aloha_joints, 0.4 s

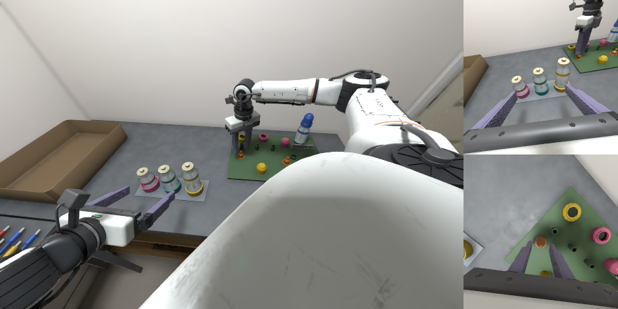R joints 80 75 -89 95 -94 81 -142, 433 -451 58, 0 0 -100, -31 -95 0, 46. L joints 79 35 -99 122 -151 42 -121, 458 -65 133, 48 -66 -57, -81 -59 0, 128. Torso joints 377. Base. Head -47 45. Camera 125 -59 527, 48 -51 -71, -73 -68 0
[1.378, 0.609, -1.726, 2.136, -2.631, 0.739, -2.119, 1.00, 1.388, 1.312, -1.552, 1.663, -1.632, 1.414, -2.475, 0.36, 0.377, 0.000, 0.000, 0.000, -0.822, 0.793]

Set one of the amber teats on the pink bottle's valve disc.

[1.378, 0.609, -1.726, 2.136, -2.631, 0.739, -2.118, 1.00, 1.327, 1.292, -1.574, 1.636, -1.654, 1.334, -2.477, 0.27, 0.377, 0.000, 0.000, 0.000, -0.820, 0.793]
